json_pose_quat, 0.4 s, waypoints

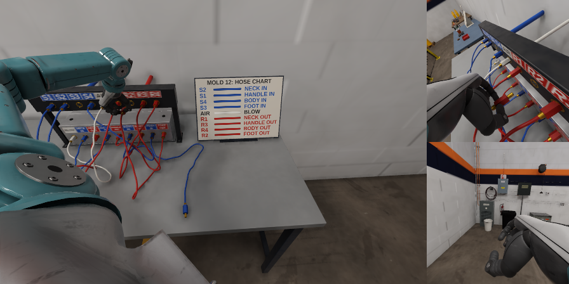R 395 -476 1065, 68 21 -71, 52 -81 26, 16, tips 17 25 106, 17 69 108, 6 43 74. L 313 713 1060, 32 -1 -95, 69 -68 25, 4, tips 19 -33 106, 18 -59 108, 6 -46 62. Base. Head 42 42. Camera 106 56 1449, 55 50 -67, 67 -74 0
{"right": {"position": [0.395, -0.476, 1.065], "rotation": [0.012, 0.871, 0.305, 0.384], "gripper": 0.016, "thumb": [0.017, 0.025, 0.106], "index": [0.017, 0.069, 0.108], "middle": [0.006, 0.043, 0.074]}, "left": {"position": [0.313, 0.713, 1.060], "rotation": [0.071, 0.904, 0.395, 0.149], "gripper": 0.004, "thumb": [0.019, -0.033, 0.106], "index": [0.018, -0.059, 0.108], "middle": [0.006, -0.046, 0.062]}, "base": [0.000, 0.000, 0.000], "head": [0.734, 0.734]}

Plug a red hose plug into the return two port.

{"right": {"position": [0.395, -0.476, 1.066], "thumb": [0.017, 0.024, 0.106], "index": [0.017, 0.070, 0.108]}, "left": {"position": [0.325, 0.725, 1.047], "rotation": [0.069, 0.904, 0.394, 0.150], "gripper": 0.000, "thumb": [0.019, -0.042, 0.101], "index": [0.020, -0.048, 0.100]}, "head": [0.733, 0.734]}
